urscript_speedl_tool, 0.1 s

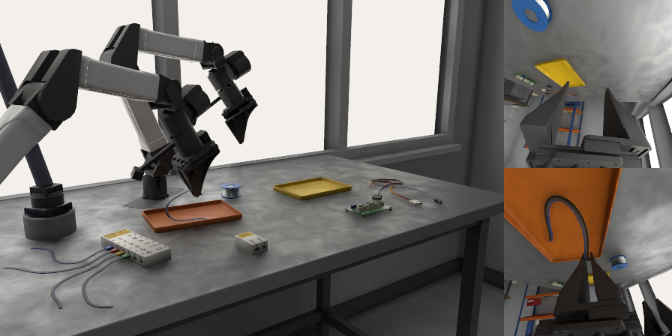R -136 284 1015, 39 88 27, -56 -1 83, 9. L -38 199 1278, 52 85 2, -5 0 100, 62. Camera 336, 0 22 98, 100 1 0

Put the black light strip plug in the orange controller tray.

speedl(in_tool([0.032, 0.001, 0.071, 0.00, 0.00, 0.00]), a=5) # right
rq_move(255) # right
speedl(in_tool([-0.016, 0.126, -0.017, -0.11, 0.01, -0.15]), a=5) # left
rq_move(42) # left
